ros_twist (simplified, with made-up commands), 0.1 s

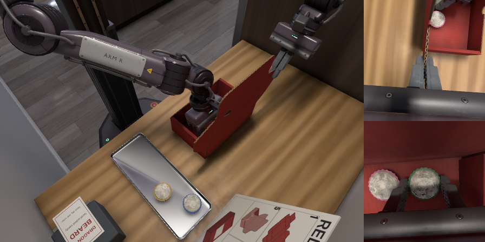R 532 17 830, 31 0 -95, -1 -100 0, 50. L 578 217 983, -4 -45 -89, -100 -1 5, 2. Base. Camera 743 -278 1448, -42 36 -84, 69 72 -4

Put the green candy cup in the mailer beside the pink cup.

right_twist: {linear: {x: 0.001, y: 0.002, z: -0.013}, angular: {x: 0.00, y: 0.00, z: 0.00}}
right_gripper: {position: 0.048}
left_twist: {linear: {x: 0.000, y: 0.000, z: 0.000}, angular: {x: 0.00, y: 0.00, z: 0.00}}
left_gripper: {position: 0.000}
cmd_vel: {linear: {x: 0.000, y: 0.000}, angular: {z: 0.00}}
